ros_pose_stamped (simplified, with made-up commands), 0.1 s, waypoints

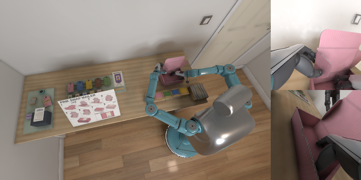R 597 -1 15, 3 1 -100, 87 49 3, 96, tips 15 -10 122, 21 105 124, 4 106 125. L 692 128 140, 0 -77 -64, -99 7 -9, 37, tips 13 -22 124, 21 -77 126, 4 -72 125. Base. Camera 166 669 1151, 37 -18 -91, -38 -92 2
right_pose: {position: {x: 0.5973, y: -0.0010, z: 0.0154}, orientation: {x: 0.503, y: 0.864, z: 0.011, w: 0.009}}
right_gripper: {position: 0.0960}
right_thumb: {thumb_x: 0.0155, thumb_y: -0.0099, thumb_z: 0.1223}
right_index: {index_x: 0.0210, index_y: 0.1055, index_z: 0.1243}
right_middle: {middle_x: 0.0042, middle_y: 0.1061, middle_z: 0.1254}
left_pose: {position: {x: 0.6917, y: 0.1283, z: 0.1398}, orientation: {x: 0.603, y: -0.674, z: 0.319, w: 0.282}}
left_gripper: {position: 0.0367}
left_thumb: {thumb_x: 0.0128, thumb_y: -0.0225, thumb_z: 0.1243}
left_index: {index_x: 0.0206, index_y: -0.0765, index_z: 0.1256}
left_middle: {middle_x: 0.0041, middle_y: -0.0718, middle_z: 0.1255}
base: {forward: 0.0000, left: 0.0000, turn_left: 0.000}

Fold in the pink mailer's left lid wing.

right_pose: {position: {x: 0.5957, y: -0.0031, z: 0.0016}, orientation: {x: 0.504, y: 0.863, z: -0.006, w: -0.003}}
right_thumb: {thumb_x: 0.0157, thumb_y: -0.0073, thumb_z: 0.1231}
right_index: {index_x: 0.0210, index_y: 0.1046, index_z: 0.1244}
right_middle: {middle_x: 0.0042, middle_y: 0.1052, middle_z: 0.1272}
left_pose: {position: {x: 0.6961, y: 0.1170, z: 0.1408}, orientation: {x: 0.609, y: -0.669, z: 0.321, w: 0.279}}
left_gripper: {position: 0.0286}
left_thumb: {thumb_x: 0.0148, thumb_y: -0.0265, thumb_z: 0.1243}
left_index: {index_x: 0.0206, index_y: -0.0705, index_z: 0.1256}
left_middle: {middle_x: 0.0041, middle_y: -0.0668, middle_z: 0.1255}
base: {forward: 0.0000, left: -0.0002, turn_left: 0.000}
